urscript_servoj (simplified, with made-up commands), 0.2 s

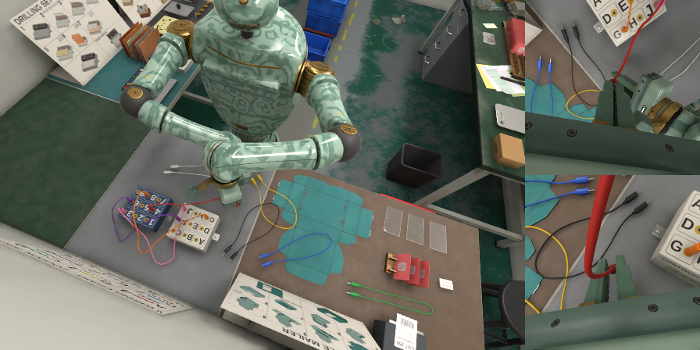R joints 103 2 -105 100 -153 73 -131, 504 132 83, 54 36 -76, 66 -74 11, 11. L joints 118 28 -91 86 -113 114 -27, 546 121 232, 2 -7 -100, -74 -68 3, 2. Torso joints 257. Base. Camera 761 273 875, -44 -11 -89, -36 93 6
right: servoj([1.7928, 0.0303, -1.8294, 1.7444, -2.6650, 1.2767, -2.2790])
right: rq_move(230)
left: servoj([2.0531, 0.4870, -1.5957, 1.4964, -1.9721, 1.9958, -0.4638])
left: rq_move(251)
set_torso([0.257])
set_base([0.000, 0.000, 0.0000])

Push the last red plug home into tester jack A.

right: servoj([1.8633, 0.0400, -1.7411, 1.7011, -2.5201, 1.3698, -2.3487])
right: rq_move(254)
left: servoj([2.0647, 0.4498, -1.5542, 1.3280, -1.9487, 1.9702, -0.4995])
left: rq_move(254)
set_base([0.000, 0.000, -0.0003])
